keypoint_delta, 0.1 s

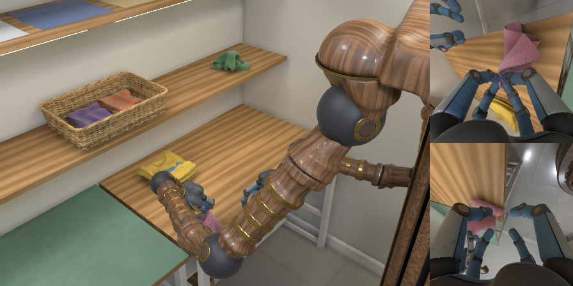R 122 1082 1169, -55 82 -16, 14 -10 -99, 60, tips 0 -40 179, 40 0 179, 0 39 178, -40 0 179. L -71 1063 1164, 42 79 44, -5 51 -86, 8, tips 0 14 175, 13 -3 174, 1 -14 174, -14 0 174. Base. Camera 1196, -2 55 83, 100 3 0

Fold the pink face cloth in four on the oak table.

R500500500t500500500i500500500m500500500r500500500 L510509506510487515506495501t500476483i467503474m500533474r533500474 B500500500
